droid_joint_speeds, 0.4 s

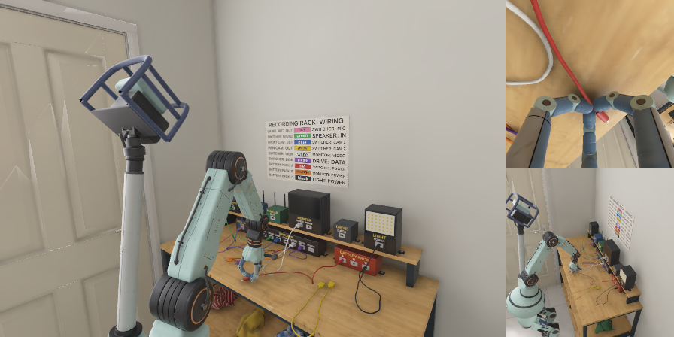R joints -18 22 114 7 39 -167, 373 163 7, -11 10 -99, -99 0 11, 2, tips 0 -4 131, 11 7 132, -8 4 130. Torso joints 233. Base. Camera -325 -543 628, 72 68 -15, 68 -73 -5

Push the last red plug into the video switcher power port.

[-0.01, -0.14, -0.04, -0.02, 0.18, 0.04, 1.00, 0.000, 0.000, 0.000, 0.000, 0.000, 0.000, 0.000, 0.000, 0.000, 0.000, 0.000, 0.000, 0.000]
